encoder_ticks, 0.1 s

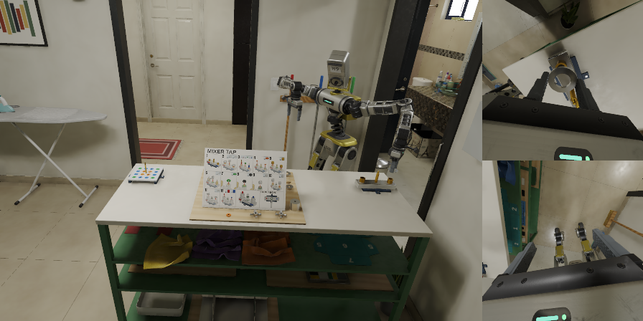R joints 108 13 -88 90 108 -96 79, 403 9 263, 0 0 -100, 0 -100 0, 110. L joints 54 120 -78 84 110 -73 80, 153 671 133, 0 0 -100, 89 46 0, 52. Torso joints 446. Base. Camera 1614 1718 927, -39 -81 -44, -91 42 3
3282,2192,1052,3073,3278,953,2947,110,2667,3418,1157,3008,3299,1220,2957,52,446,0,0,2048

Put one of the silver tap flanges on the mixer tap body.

3282,2191,1052,3072,3278,953,2946,110,2673,3403,1105,3009,3299,1268,2955,46,446,0,0,2048
